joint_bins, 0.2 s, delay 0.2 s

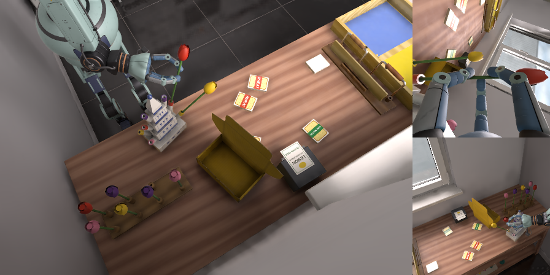R joints -1 27 129 -57 -63 25, 497 199 264, 58 76 -30, 33 12 94, 19, tips 0 -23 146, 20 10 147, -6 3 143. Torso joints 278. Base. Camera 984 46 1007, -32 16 -93, 52 86 -3

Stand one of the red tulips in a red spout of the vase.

131 135 125 127 125 125 7 128 128 128 128 128 128 128 128 128 128 128 128 128
